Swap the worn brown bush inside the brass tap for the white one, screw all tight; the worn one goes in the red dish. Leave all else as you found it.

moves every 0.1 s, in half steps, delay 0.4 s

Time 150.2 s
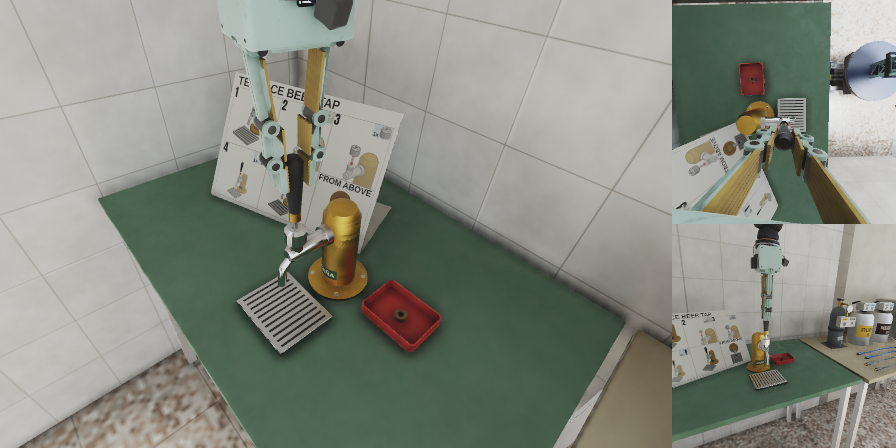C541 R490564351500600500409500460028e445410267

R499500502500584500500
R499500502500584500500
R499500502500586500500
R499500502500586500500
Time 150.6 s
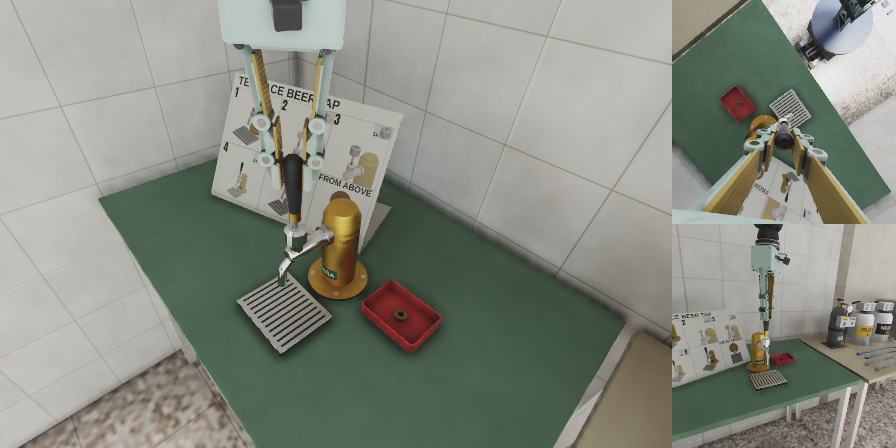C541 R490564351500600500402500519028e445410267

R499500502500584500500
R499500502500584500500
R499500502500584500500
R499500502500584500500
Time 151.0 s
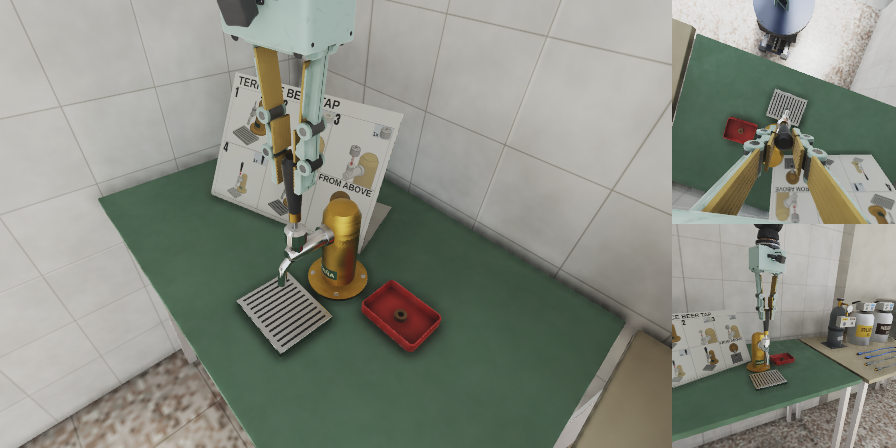C541 R490564351500600500430500571028e445410267

R499500502500586500500
R499500502500586500500
R499500502500584500500
R499500502500584500500
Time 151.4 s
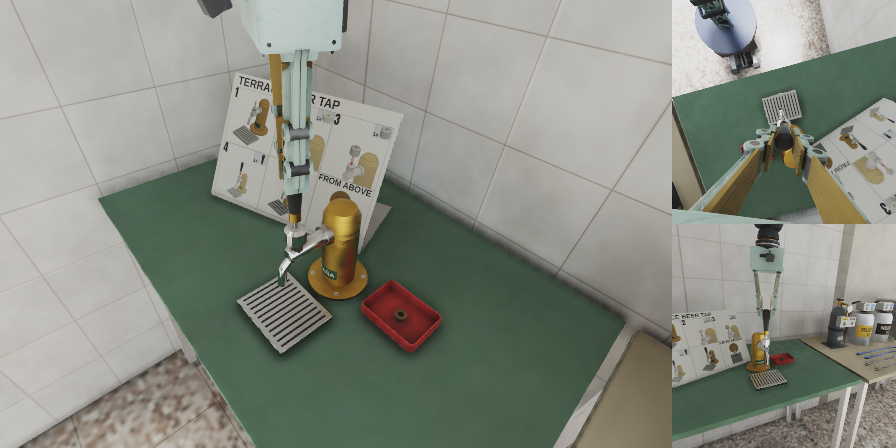C541 R490564351500600500482500598028e445410267

R499500502500586500500
R499500502500586500500
R499500502500584500500
R499500502500584500500
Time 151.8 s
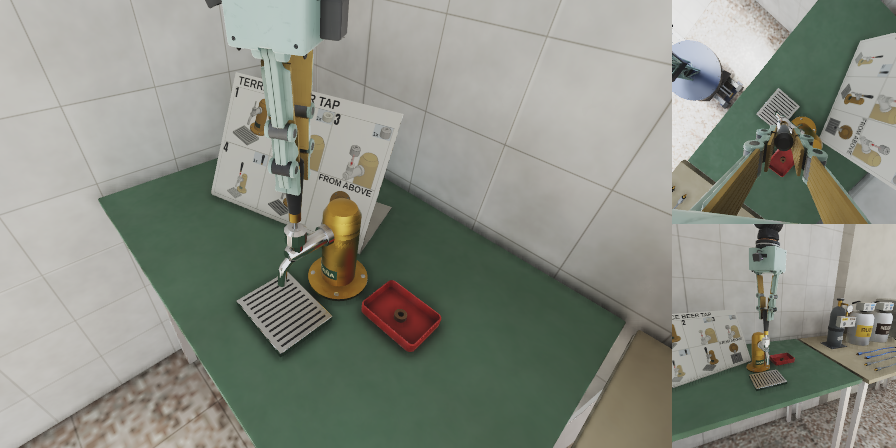C541 R490564351500600500541500591028e445410267

R499500502500584500500
R499500502500584500500
R499500502500584500500
R499500502500586500500
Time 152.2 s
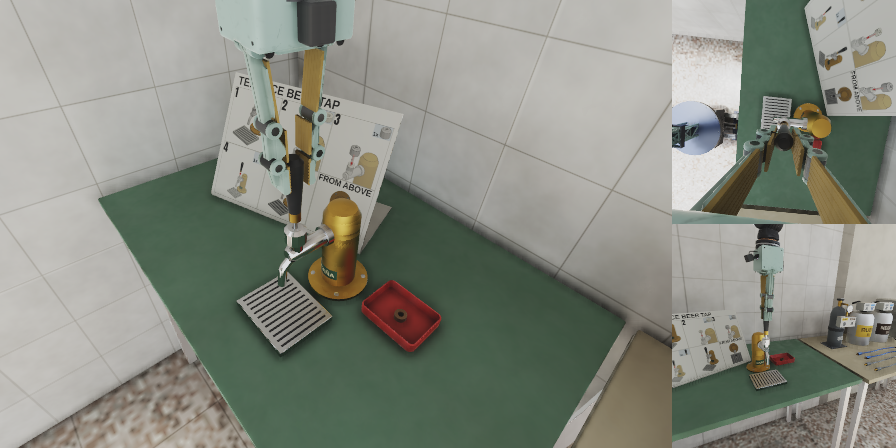C541 R490564351500600500586500551028e445410267

R499500502500580500510
R499500502500552500509
R499500502500514500500
R500500500500468500500
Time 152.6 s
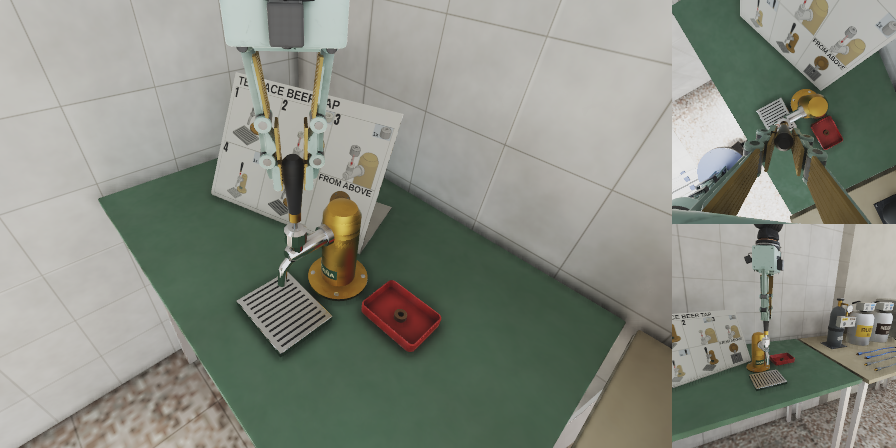C541 R490564351500600500600500494028e445410267

R501500498500432500500
R501500498500416500500
R500500500500416500500
R500500500500416500500
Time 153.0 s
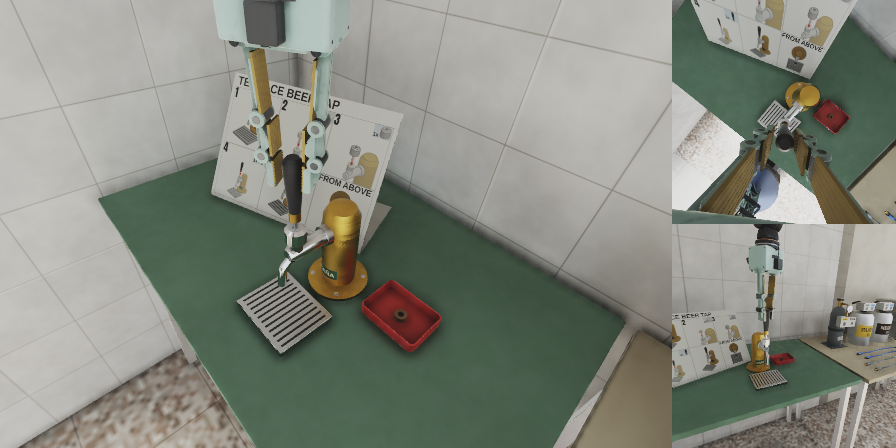C541 R490564352500600500598500480037e445410267

R500500500500416500500
R500500500500416500500
R500500500500418500500
R500500500500418500500
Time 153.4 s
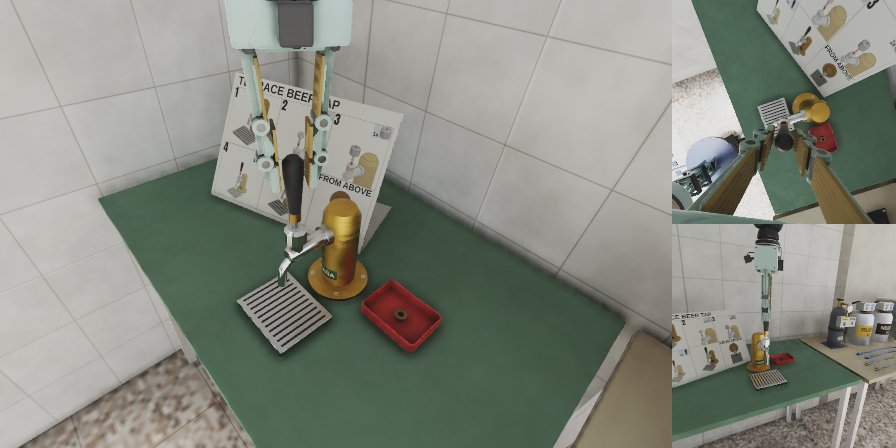C541 R490564352500600500592500540037e445410267

R500500500500418500500
R500500500500418500500
R500500500500416500500
R500500500500416500500
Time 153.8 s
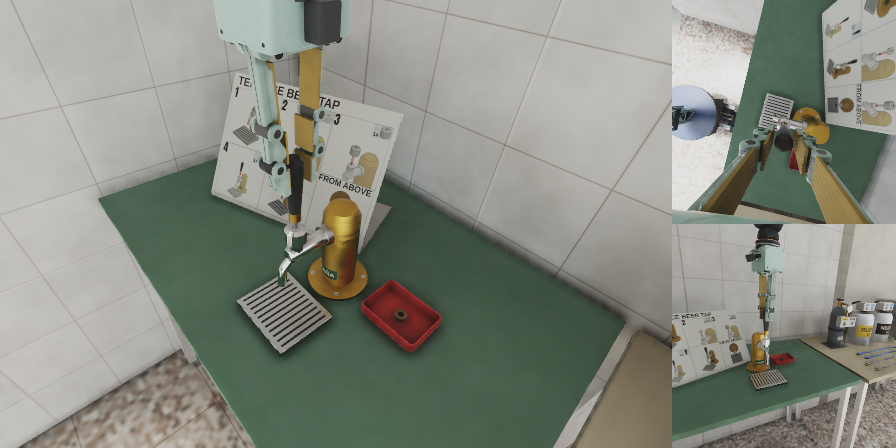C541 R490564352500600500553500585037e445410267

R500500500500418500500
R500500500498418499500
R500500500498416499500
R500500500500416500500
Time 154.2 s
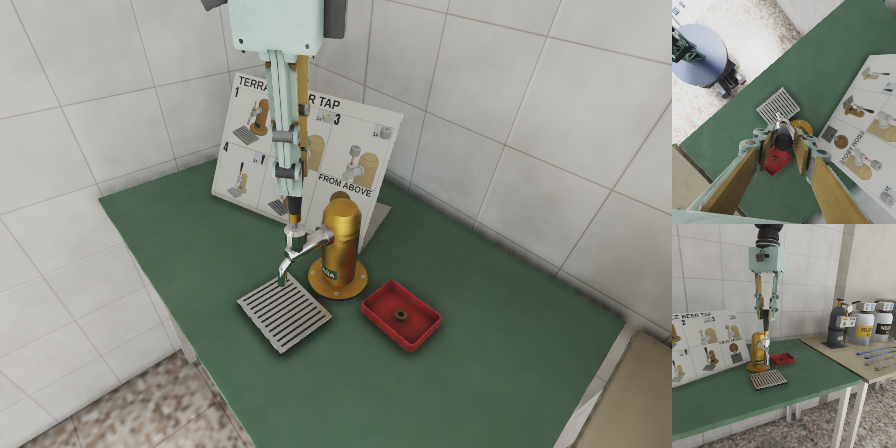C541 R490564352500600501496499600037e445410267

R500500500500418500500
R500500500500418500500
R500500500500418500500
R501500498500416500500
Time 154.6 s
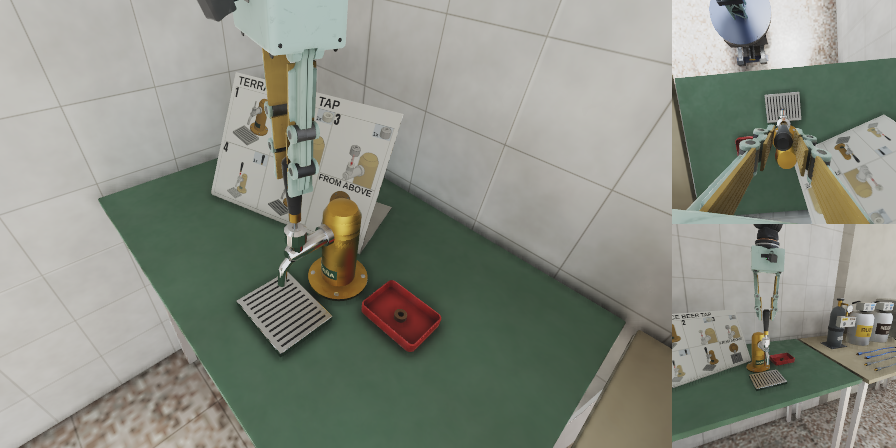C541 R490564352500600500439500580037e445410267

R500500500500416500500
R499500502500418500500
R500500500500418500500
R500500500500418500500
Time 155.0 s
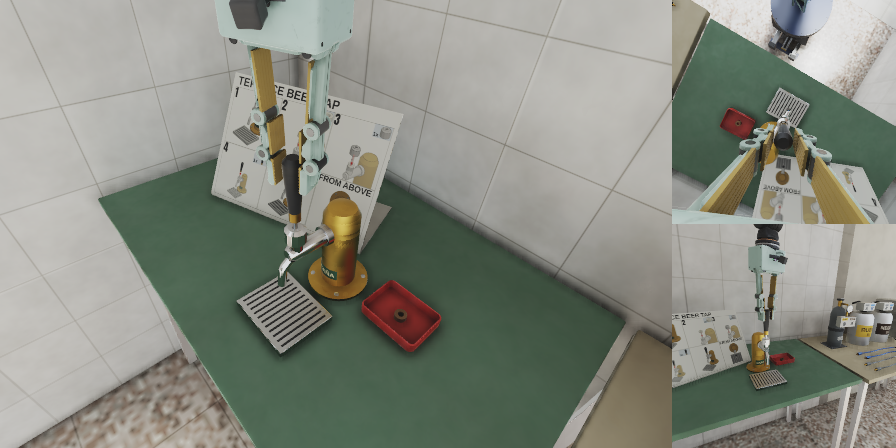C541 R490564351500600500405500532037e445410267

R500500500500416500500
R500500500500416500500
R500500500500418500500
R500500500500418500500
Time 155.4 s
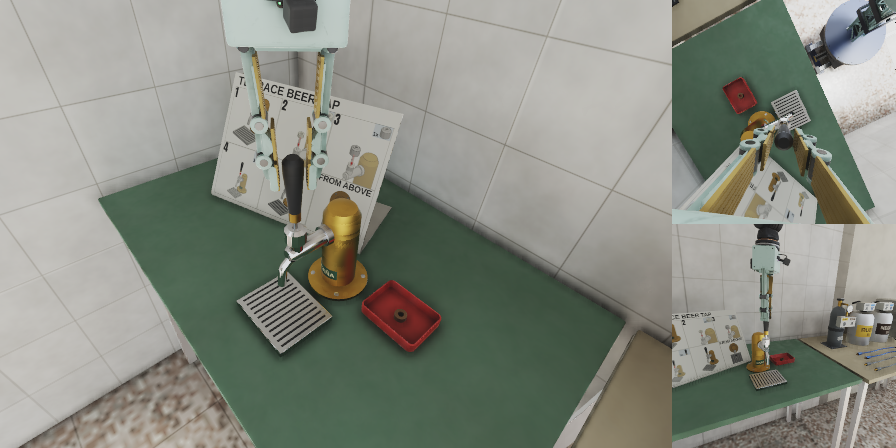C541 R490564352500600500404500472037e445410267

R500500500500418500500
R500500500500416500500
R500500500500416500500
R500500500500418500500
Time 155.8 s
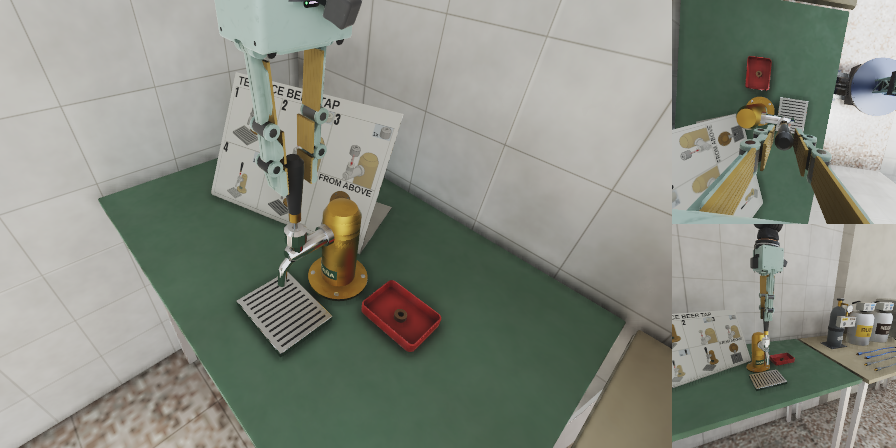C541 R490564352500600500437500423037e445410267

R500500500500418500500
R500500500500418500500
R500500500500416500500
R500500500500416500500
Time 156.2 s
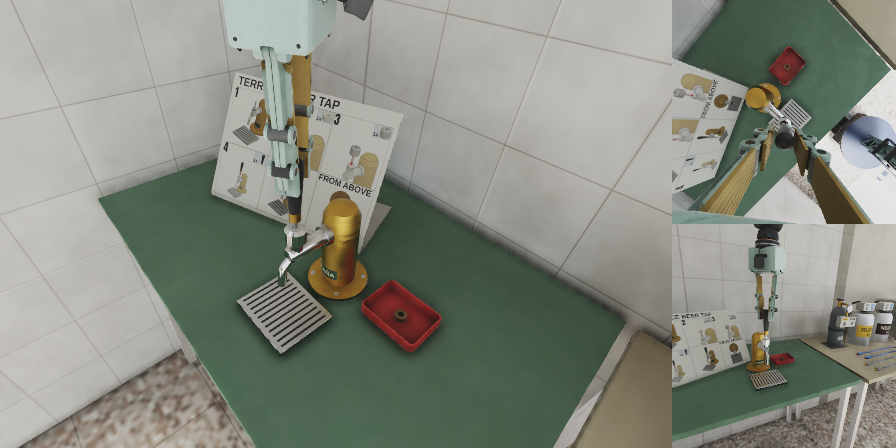C541 R490564352500600500492500400037e445410267

R500500500500418500500
R500500500500426500487
R500500500500454500500
hold
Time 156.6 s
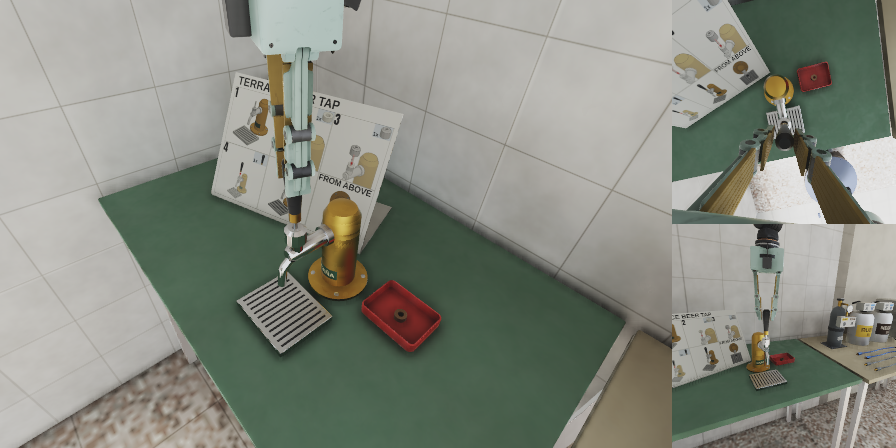C541 R490564352500600500550500413037e445410267

hold
hold
hold
R499500502502534501500
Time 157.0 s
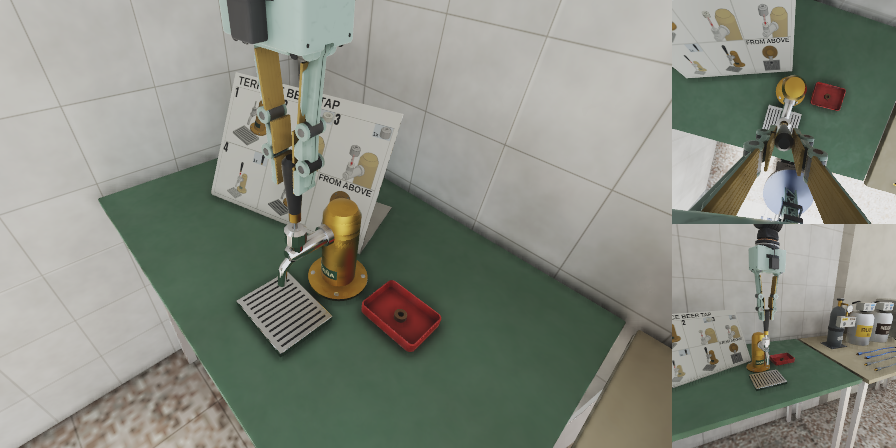C541 R490564351500600500577500436028e445410267

R499500502502568501500
R499500502500584500500
R499500502500586500500
R499500502500586500500
R499500502500586500500
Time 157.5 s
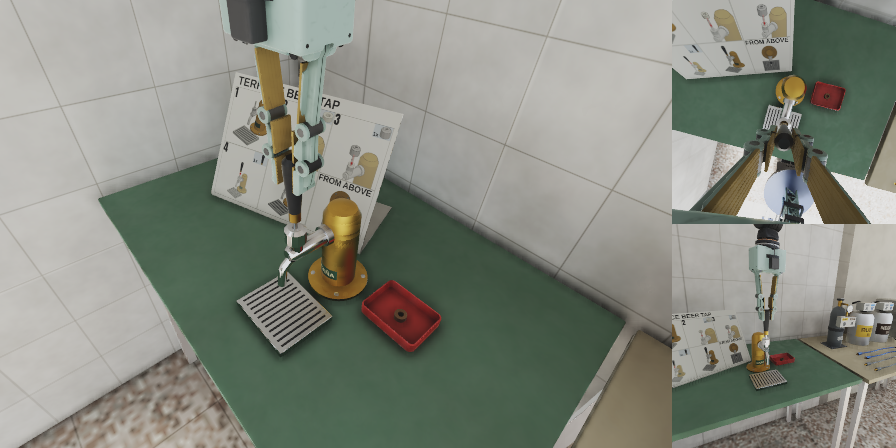C541 R490564351500600500566500425028e445410267

R499500502500584500500
R499500502500584500500
R499500502500586500500
R499500502500586500500
